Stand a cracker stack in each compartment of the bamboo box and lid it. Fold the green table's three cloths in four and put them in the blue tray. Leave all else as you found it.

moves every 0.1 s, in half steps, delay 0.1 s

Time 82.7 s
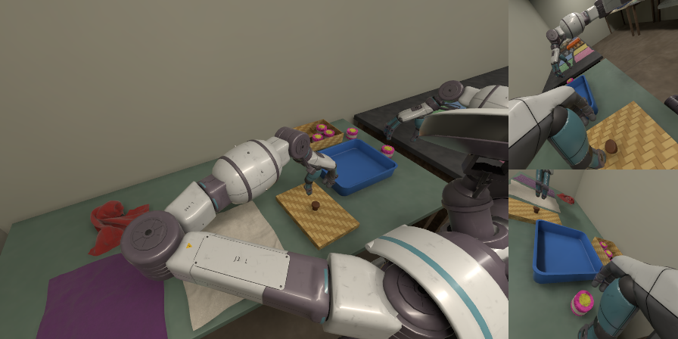C540 R663666492495600497403496525084t521506653i530610655m506610654e758619400 L551657408500600500411500454062t521483653i530401655m506401655e443611321

R488500500502496501500
R488500500e496500509
R488502500500498500500
R490500501500498500500e496498509
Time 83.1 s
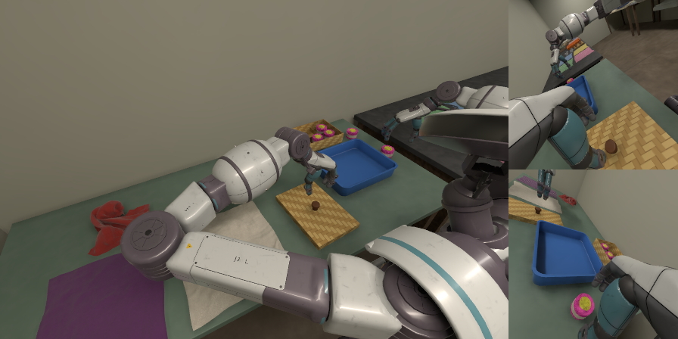C540 R660667492494600498403495523084t521506653i530610655m506610654e757619401 L551657408500600500411500454062t521483653i530401655m506401655e443611321

R491500499e496494509
R490496501501498498500
R491498499
R491500499501498498500
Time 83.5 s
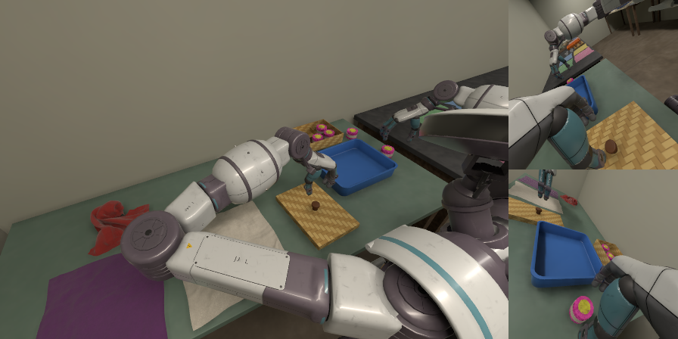C540 R658666492495600498402496522084t521506653i530610655m506610654e756619403 L551657408500600500411500454062t521483653i530401655m506401655e443611321

R493500500e497496508
R493500500500498500500
R493496500501498498500
R493498500
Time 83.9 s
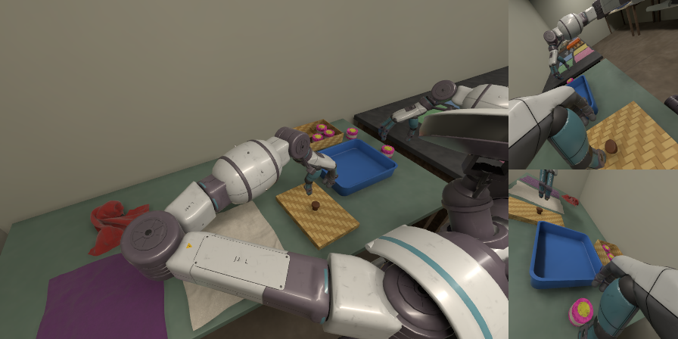C540 R657666492496600498402496520084t521506653i530610655m506610654e755619404 L551657408500600500411500454062t521483653i530401655m506401655e443611321

R494498501501498498500
R496498500
R496498500500498500500
R496498500501498498500
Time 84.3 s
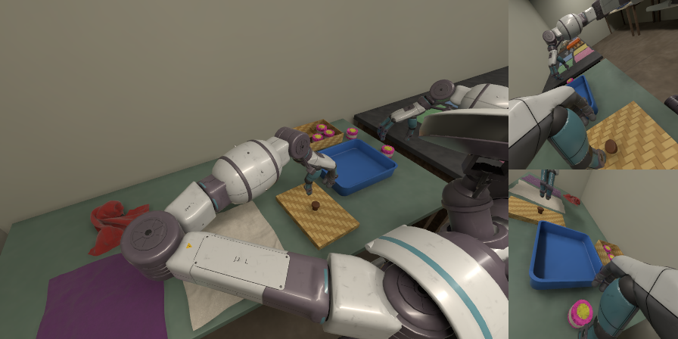C540 R655666492497600499402497519084t521506653i530610655m506610654e754619405 L551657408500600500411500454062t521483653i530401655m506401655e443611321

R497498501e498492506
R497498501
R497496501500498500500
hold
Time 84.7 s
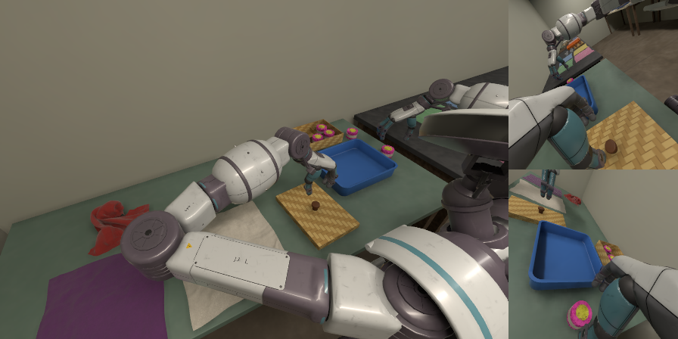C540 R655665492498600499402498518084t521506653i530610655m506610654e754618405 L550657408500600500411500454062t521483653i530401655m506401655e443611321

R497498501501500498500
R497498501501500498500
R497496501
hold
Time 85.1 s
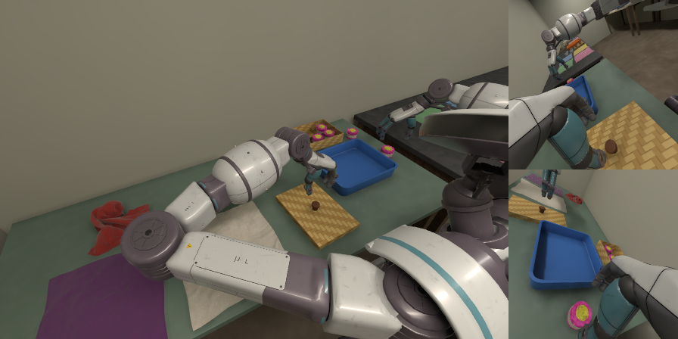C540 R654665492499600500402499517084t521506653i530610655m506610654e754618406 L551657408500600500411500454062t521483653i530401655m506401655e443611321

R498498499
R498500499501500498500
Re500488504
R499498502
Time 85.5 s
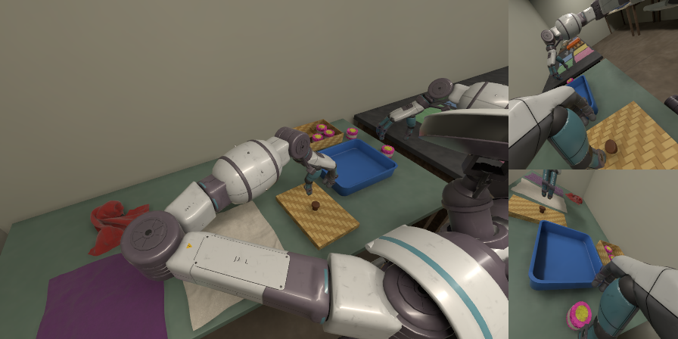C540 R654664492499600500402499517084t521506653i530610655m506610654e754618406 L551657408500600500411500454062t521483653i530401655m506401655e443611321

hold
R500500500
Re499488502
Re501484503
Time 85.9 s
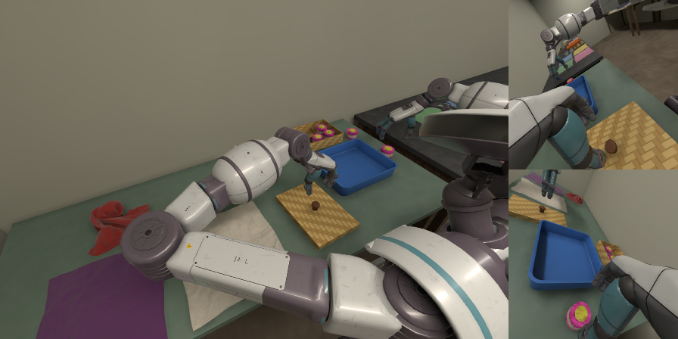C540 R654664492500600500402500517084t521506653i530610655m506610654e753618406 L551657408500600500411500454062t521483653i530401655m506401655e443611321

Re499486502
Re501476503
Re501480503
Re499486502
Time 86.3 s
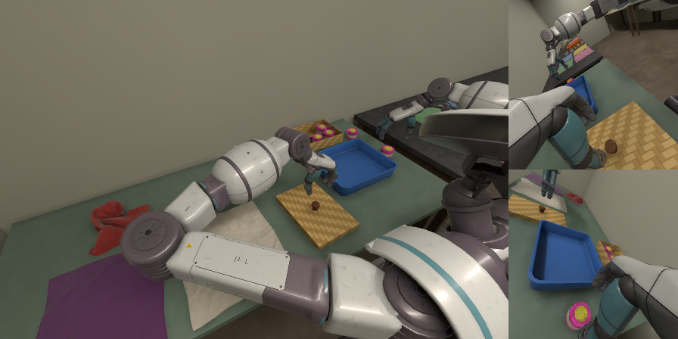C540 R654664492500600500402500517084t521506653i530610655m506610654e753616406 L550657408500600500411500454062t521483653i530401655m506401655e443611321

Re499488502
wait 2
R500510500500502500500t500503500i500497500m500497500
R500522500500506500500t501504500i500498500m500499500
R499534502500512500500t500501500i500499500m500499500
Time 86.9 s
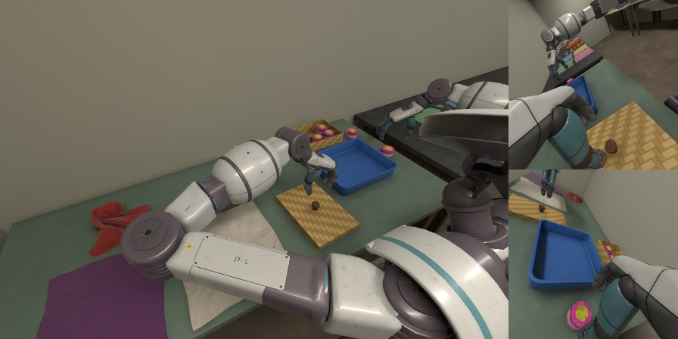C540 R654666492500600500402500518081t521507653i530608655m506609654e754616406 L550657408500600500411500454062t521483653i530401655m506401655e443611321

R497542501500514500500t500501500i500499500m500499500
R499546502500516500500
R499546502500516500500
R499546502500516500500
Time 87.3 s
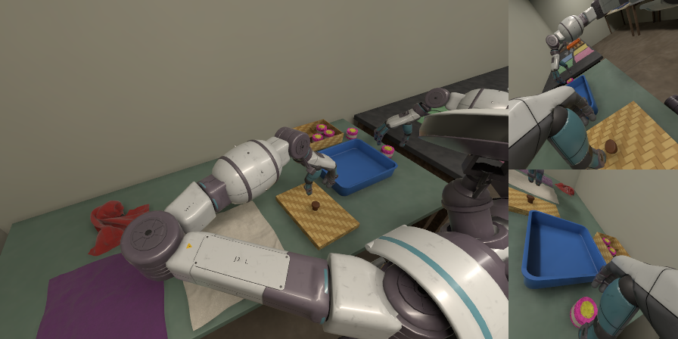C540 R654674493500600500404500529079t521508653i530607655m506608654e754617405 L551657408500600500411500454062t521483653i530401655m506401655e443611321

R499542502502514501500
R499532502502510501500
R500522500500508500500
hold
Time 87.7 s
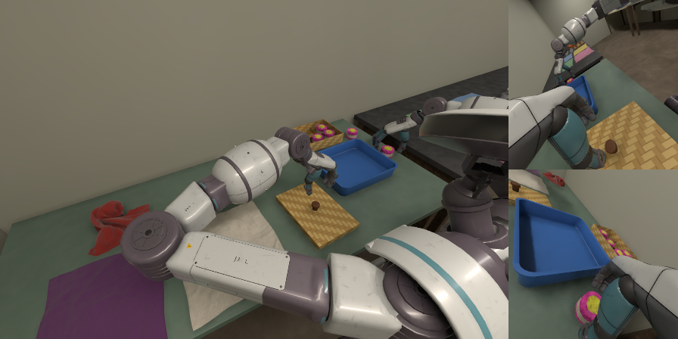C540 R653682493500600500407500537078t521509653i530607655m506608654e755618404 L551657408500600500411500454062t521483653i530401655m506401655e443611321

R498504499
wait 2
Rt500502500i500499500m500498500
Rt500505500i500495500m500495500
Rm500495500
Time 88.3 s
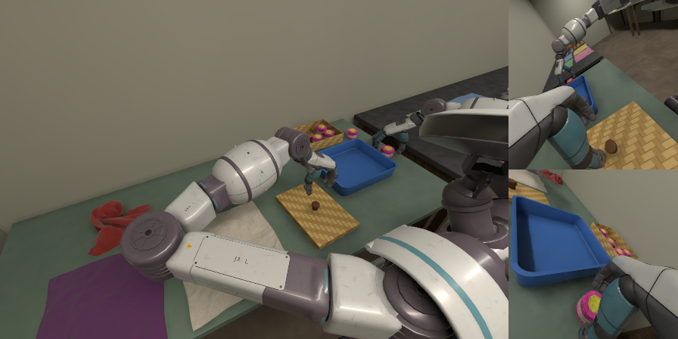C540 R653683493500600500408500539078t521509653i530607655m506607654e755618404 L551657408500600500411500454062t521483653i530401655m506401655e443611321

Rt500505500i500495500m500495500
Rt500504500i500495500m500495500
Rt500504500i500495500m500495500
Rt500504500i500495500m500495500
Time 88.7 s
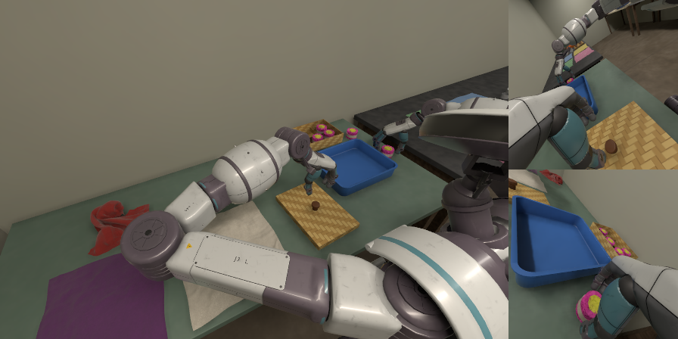C540 R653683493500600500408500539065t521515653i530600655m506601655e755618404 L551657408500600500411500454062t521483653i530401655m506401655e443611321

Rt500504500i500495500m500495500
Rt500504500i500495500m500495500
Rt500504500i500495500m500495500
Rt500499500i500495500m500495500
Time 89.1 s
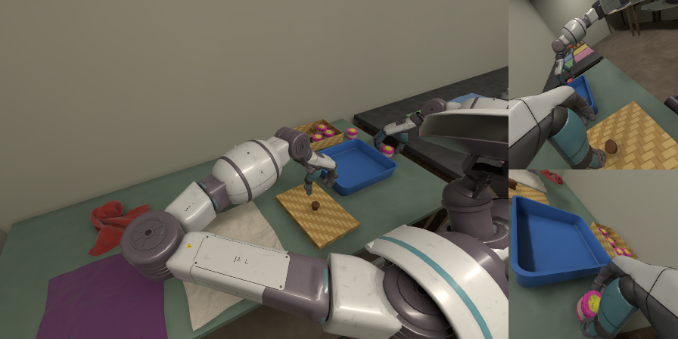C540 R653683493500600500408500539055t522519653i530594655m506594655e755618404 L551657408500600500411500454062t521483653i530401655m506401655e443611321

Rt500501500i500499500m500499500
Rt500505499i500498499
Rt500508499i500498499
Rt500508499i500496499m500498499
hold
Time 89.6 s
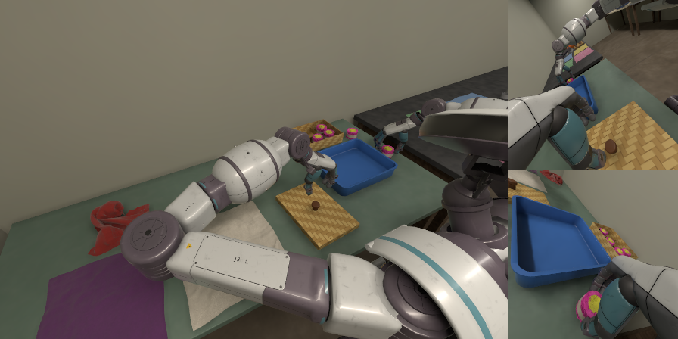C540 R653683493500600500408500539052t522520653i530592654m506593655e755618404 L551657408500600500411500454062t521483653i530401655m506401655e443611321

hold
R500478500
R500452500
R500424500
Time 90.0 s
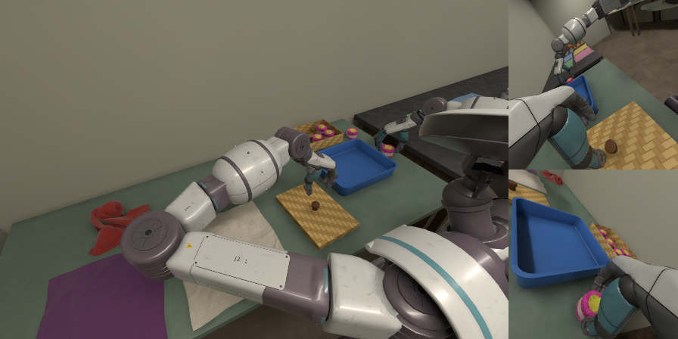C540 R653680493500600499408500539052t521520653i530592654m506592654e755618404 L551657408500600500411500454062t521483653i530401655m506401655e443611321

R497410501
R485408509500498500500
R465420521500494500500
R440452535500490500500e454490563
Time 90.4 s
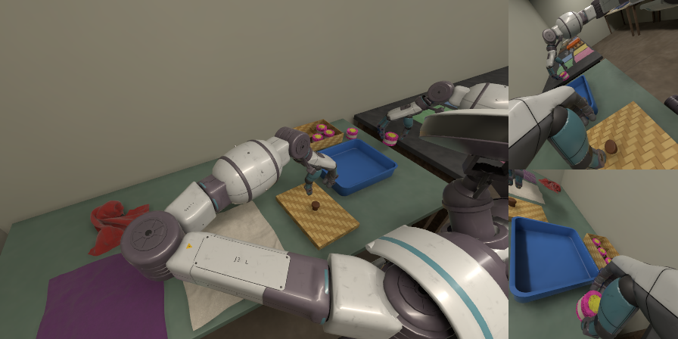C540 R651662494500600500407500538052t521520653i530592654m506592654e755616405 L551657408500600500411500454062t521483653i530401655m506401655e443611322

R421482545500488500500
R411496550500486500500
R409502549501486498500
R409500549501486498500
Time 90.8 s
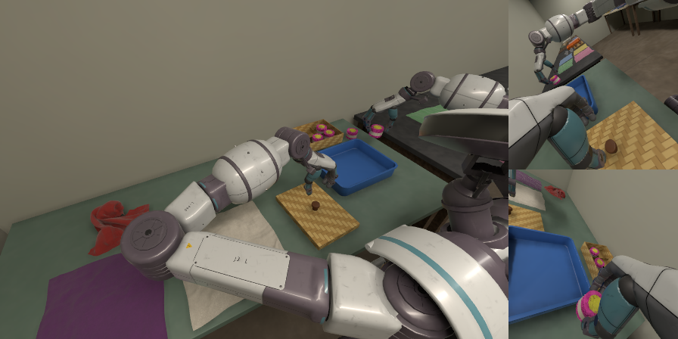C540 R635658503500600499404500529052t521520653i530592654m506592654e743615419 L550657408500600500411500454062t521483653i530401655m506401655e443611322

R412500548500486500500e419498571
R412500548502486501500e417496566
R411500550502486501500e416498560
R411500550502486501500e410500559
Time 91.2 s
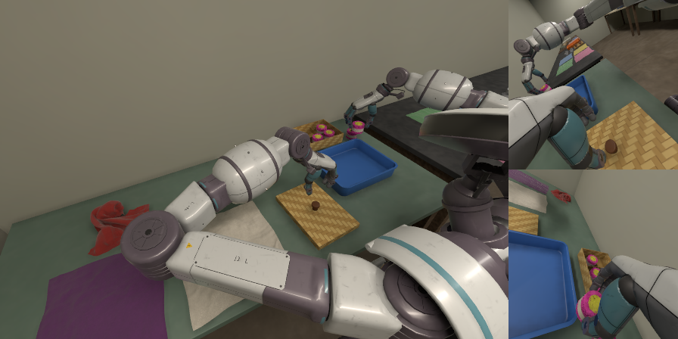C540 R616658513500600499402500519052t521520653i530592654m506592654e726616434 L551657408500600500411500454062t521483653i530401655m506401655e443611322

R411500550503486499500e405500555
R412498548503486499500e400498552
R412500548502486501500e395498549
R412500548502486501500
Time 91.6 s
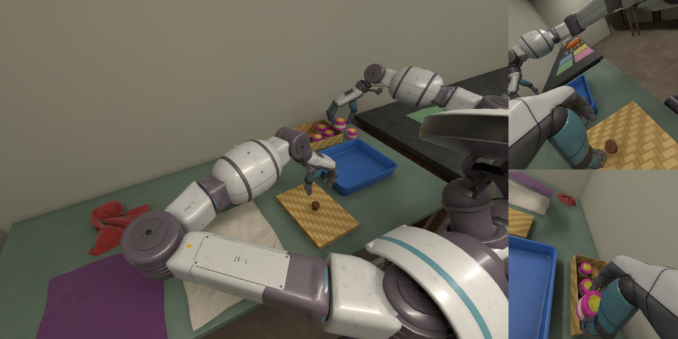C540 R597658524500600499400500508052t521520653i530592654m506592654e706615446 L551657408500600500411500454062t521483653i530401655m506401655e443611322

R412500548503486499500
R411500550501486498500
R412502548500486500500
R418512542502488501500
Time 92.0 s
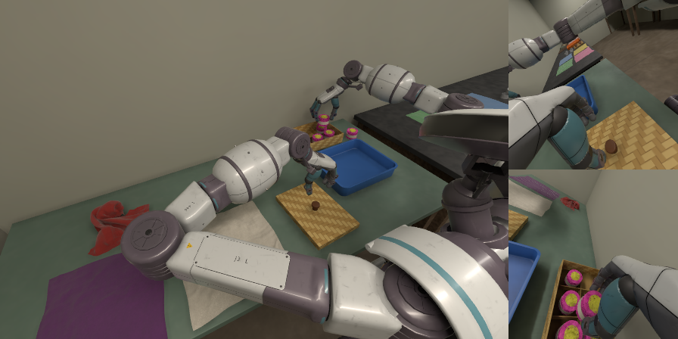C540 R578658534500600499400500497052t521520653i530592654m506592654e681616455 L551657408500600500411500454062t521483653i530401655m506401655e443611322

R431522537503490499500e389498510
R462532523
R486534510503498499500
R503524502
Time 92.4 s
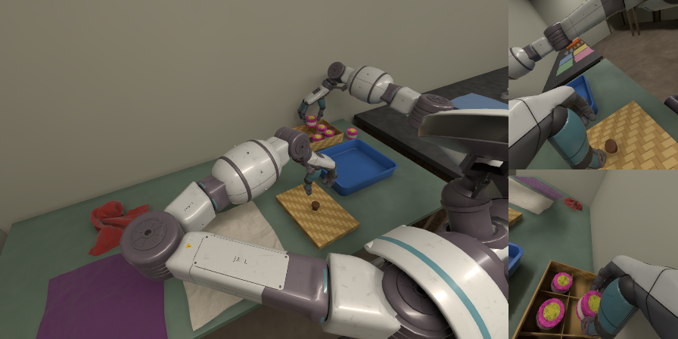C540 R566663541500600499400500491052t521520653i530592654m506592654e658616458 L550657408500600500411500454062t521483653i530401655m506401655e443611322

hold
hold
hold
hold
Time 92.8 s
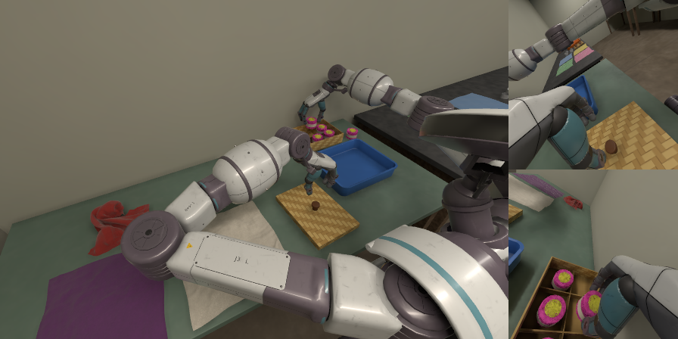C540 R567665541500600500400500491052t521520653i530592654m506592654e658618457 L551657408500600500411500454062t521483653i530401655m506401655e443611322

hold
R499510502
R495518504
R495530504
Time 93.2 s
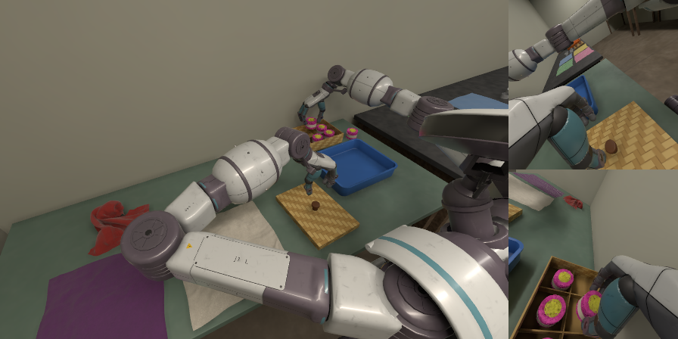C540 R567667541500600500400500491052t521520653i530592654m506592654e658618458 L551657408500600500411500454062t521483653i530401655m506401655e443611321

R496536502
R499540502
R500540500
R500540500
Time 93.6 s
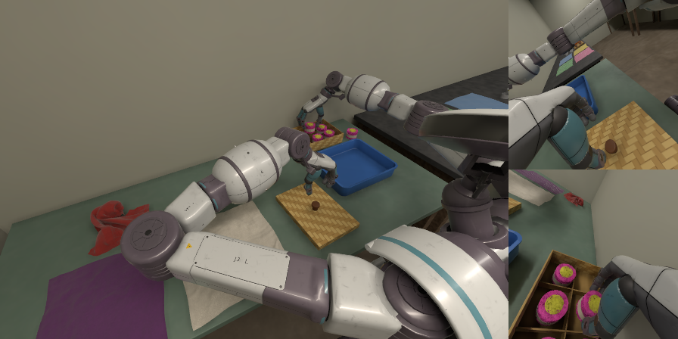C540 R566674541500600500400500491052t521520653i530592654m506592654e656622457 L551657408500600500411500454062t521483653i530401655m506401655e443611321

R500536500e500510500
R500528500
R500518500
R501510498
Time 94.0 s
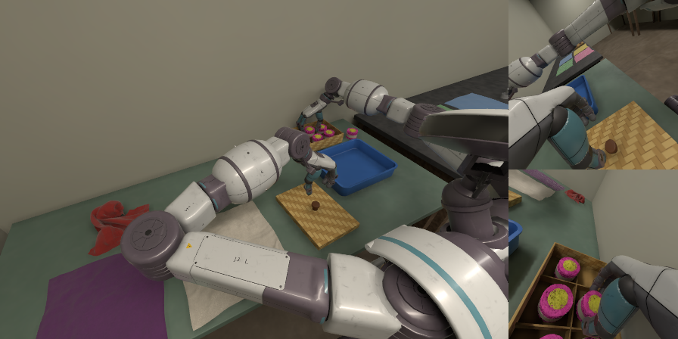C540 R566681541500600500400500491052t521520653i530592654m506592654e656625457 L550657408500600500411500454062t521483653i530401655m506401655e443611321

hold
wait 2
Rt501503500i500498500m500499500
Rt500501500i500500501m500499500
Rt500499500i500501500m500501500
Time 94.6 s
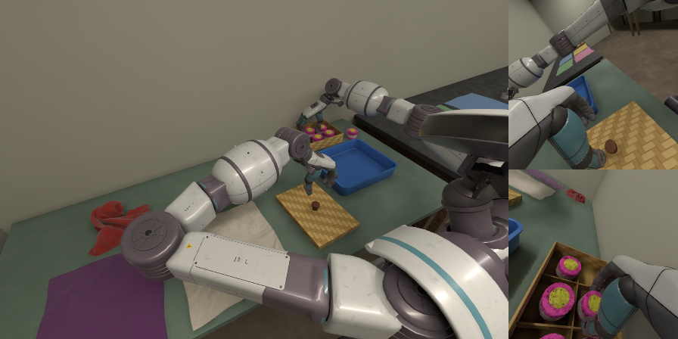C540 R566682541500600500400500491052t521520653i530592654m506593654e656626457 L551657408500600500411500454062t521483653i530401655m506401655e443611321

hold
Rt500499500i500501499m500501500
Rt500498500i500501500m500502500
Rt500496500i500503500m500503500
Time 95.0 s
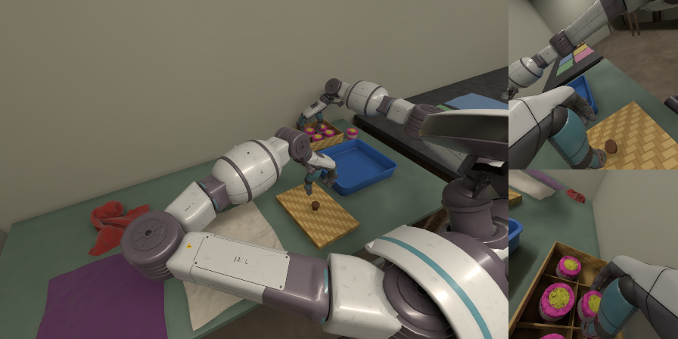C540 R566682541500600500400500491054t521519653i530594654m506594655e656626457 L551657408500600500411500454062t521483653i530401655m506401655e443611321

hold
Rt500498500
Rt500501500i500501500m500502500
Ri500501500
hold
Rt500501500i500501500
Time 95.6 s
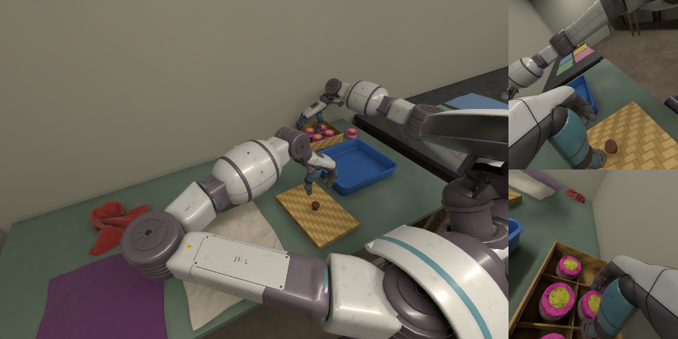C540 R566682541500600500400500491060t521517653i530598654m505598655e656626457 L551657408500600500411500454062t521483653i530401655m506401655e443611321

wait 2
R500488500
R500476500
R500464500
R500460500
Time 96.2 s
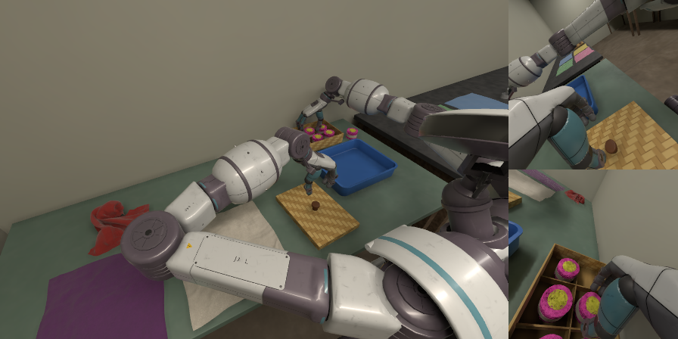C540 R566678541500600500400500491060t521517653i530598654m505598655e657625457 L551657408500600500411500454062t521483653i530401655m506401655e443611321

R500460500
R500466500
R500480500
hold
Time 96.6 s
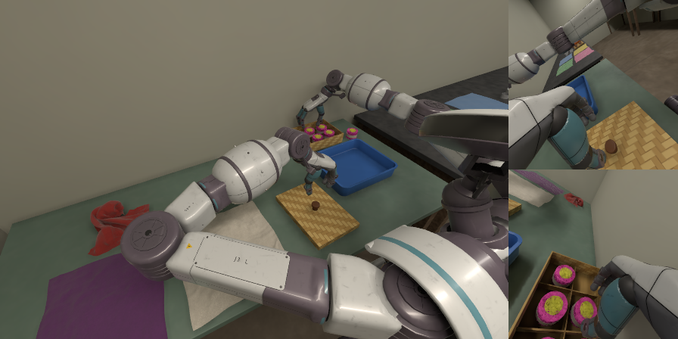C540 R566671541500600500400500491060t521517653i530598654m505598655e657621457 L551657408500600500411500454062t521483653i530401655m506401655e443611321

hold
hold
hold
R507480497t500497500i500504500m500503500
R515460495500502500500t500493500i500507500m500507500
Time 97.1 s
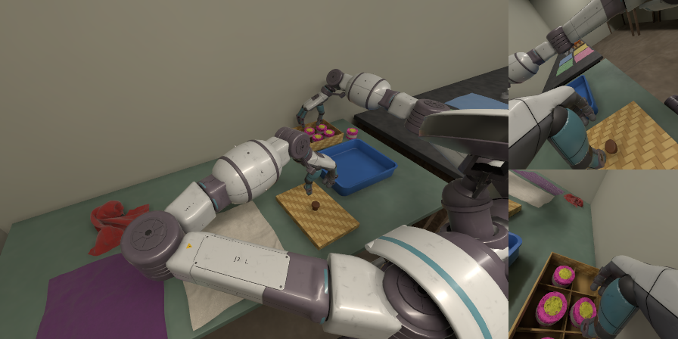C540 R566670541500600500400500491060t521517653i530598654m505598655e657621457 L551657408500600500411500454062t521483653i530401655m506401655e443611321

R535446494500510500500t500490500i500510500m500510500e554472497
R555450492500520500500t500491500i500509500m500509500e585472493
R570466495500528500500i500505500e599482490
R573490494499532502500e602494485
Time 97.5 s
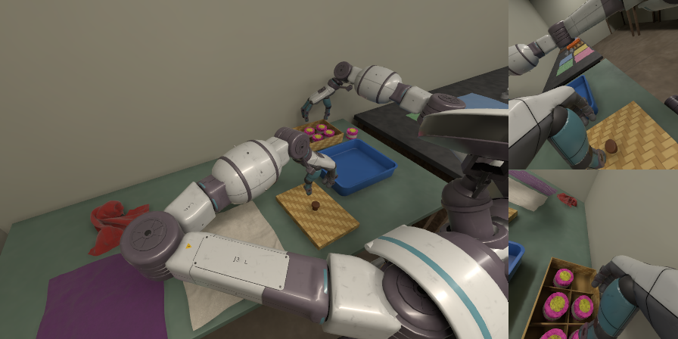C540 R574660540500600500400500501082t521507653i530609654m505609655e667616457 L550657408500600500411500454062t521483653i530401655m506401655e443611321

R570502498499534502500e597494482
R569502497499534502500
R569502497500534500500
R569502497500534500500
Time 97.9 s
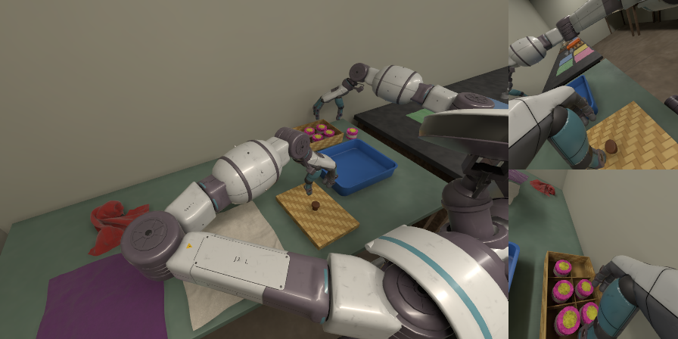C540 R591660539500600500404500529084t521506653i530610654m505610655e692614452 L550657408500600500411500454062t521483653i530401655m506401655e443611321

R569502497500534500500
R569502497500534500500
R569502497500534500500e567488469
R569502497500534500500e563488469
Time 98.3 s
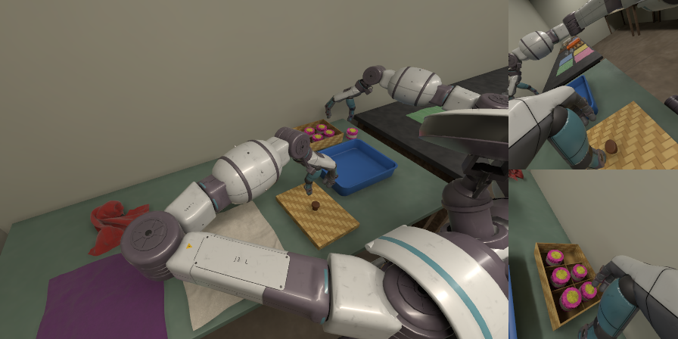C540 R604661538500600500413500549084t521506653i530610654m505610655e704614447 L551657408500600500411500454062t521483653i530401655m506401655e443611321

R569504497500534500500e557490470
R569508497500534500500
R563516498500532500500
R554526497500528500500
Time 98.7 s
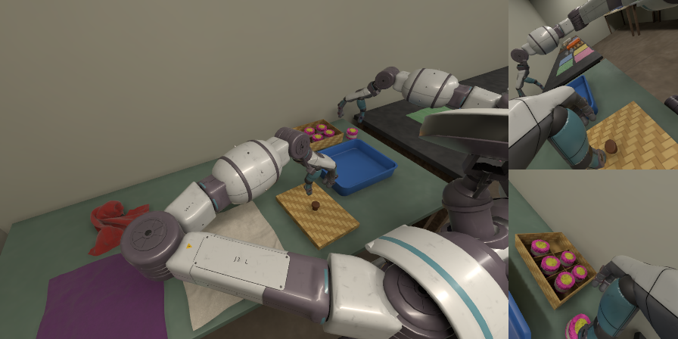C540 R620662538500600500430500571084t521506653i530610654m505610655e719612439 L551657408500600500411500454062t521483653i530401655m506401655e443611321

R533536497500516500500
R512536500
R499524502
hold
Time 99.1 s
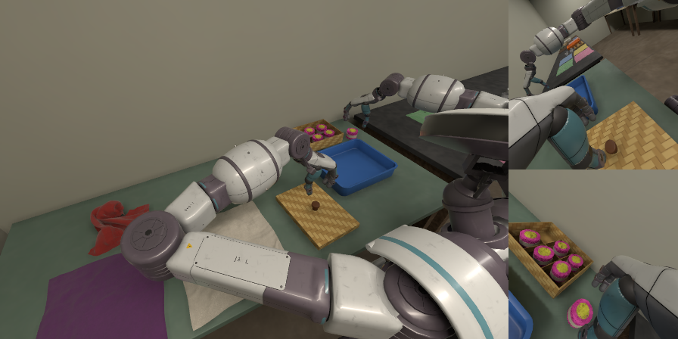C540 R624669538500600500435500576084t521506653i530610654m505610655e722614437 L551657408500600500411500454062t521483653i530401655m506401655e443611321

hold
hold
hold
R500510500500504500500
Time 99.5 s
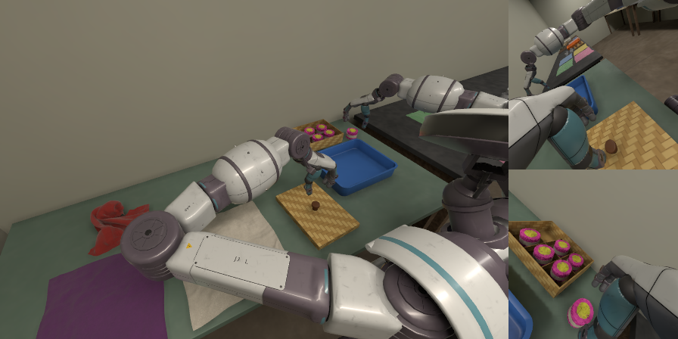C540 R624669538500600500435500576084t521506653i530610654m505610655e722614437 L551657408500600500411500454062t521483653i530401655m506401655e443611321

R497522501500508500500
R497536501500512500500e500502500
R497542501500516500500
R497544501500516500500
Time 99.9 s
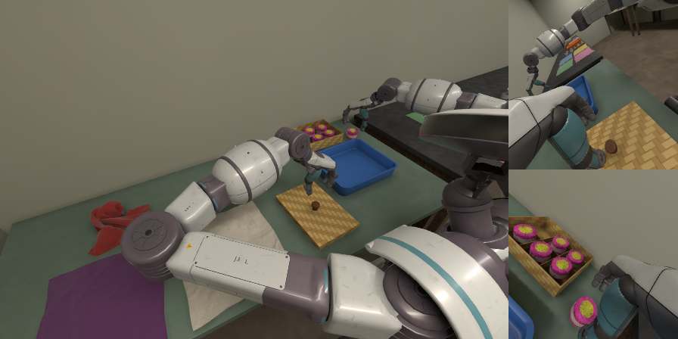C540 R624675538500600500441500580084t521506653i530610654m505610655e722615437 L551657408500600500411500454062t521483653i530401655m506401655e443611321

R496542500500514500500
R497532501500510500500
R497522501500508500500
hold
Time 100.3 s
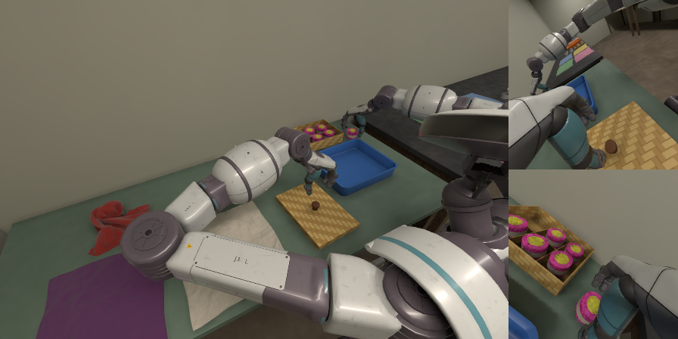C540 R623682538500600500448500586084t521506653i530610654m505610655e721617438 L551657408500600500411500454062t521483653i530401655m506401655e443611321

R498504499
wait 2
Rt500505500i500496500m500496500
Rt500507500i500494500m500495500
Ri500494500m500495500
